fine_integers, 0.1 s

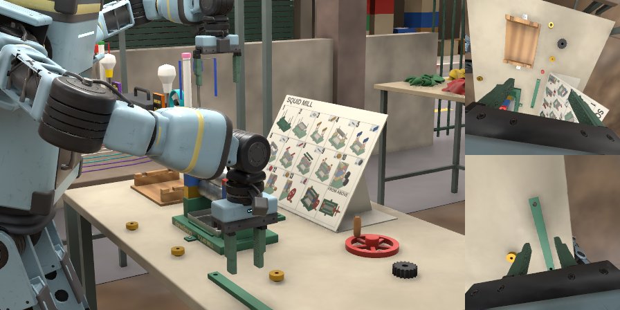R 448 -369 74, 0 0 -100, -87 -49 0, 45. L 398 360 319, -1 0 -100, 88 48 -1, 106. Base. Camera 421 -1522 544, 1 97 -23, 100 -1 -2
44815,-36937,7358,27116,-15849,-70,4535,39790,36004,31945,-15960,-27020,78,10567,0,0,0

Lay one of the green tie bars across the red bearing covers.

44814,-36937,6458,27109,-15850,-62,4535,39790,36005,31940,-15960,-27018,79,10567,1,-4,0
